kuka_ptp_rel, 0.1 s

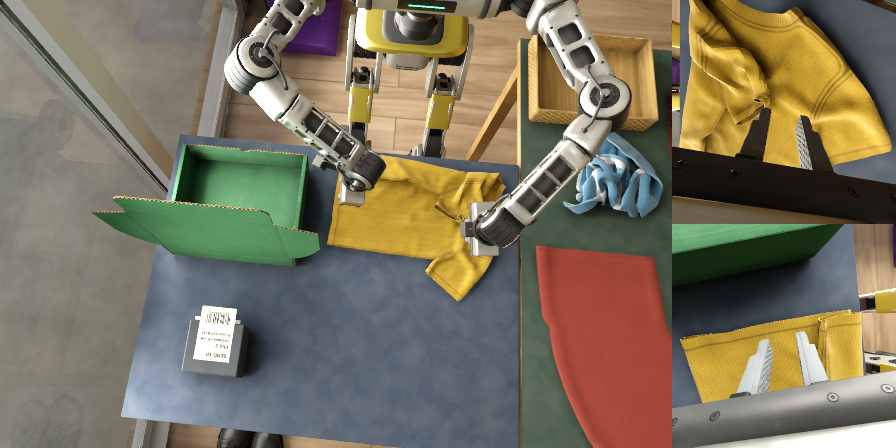R joints 105 22 -123 94 107 -78 153, 419 -136 66, -16 -22 -96, -99 0 17, 28. L joints 98 25 -116 68 -63 82 -46, 499 160 78, -25 -5 -97, 96 12 -26, 30. Torso joints 381. Base. Camera 863 -106 1220, -29 -3 -96, -10 100 0

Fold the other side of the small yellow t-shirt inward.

R: PTP_REL {A1 -0.44, A2 -0.73, A3 0.11, A4 -2.26, A5 -0.39, A6 -0.42, A7 -1.31}
L: PTP_REL {A1 -0.33, A2 -0.36, A3 0.27, A4 -1.85, A5 -0.13, A6 -0.92, A7 0.77}
L: GRIP(32.5)
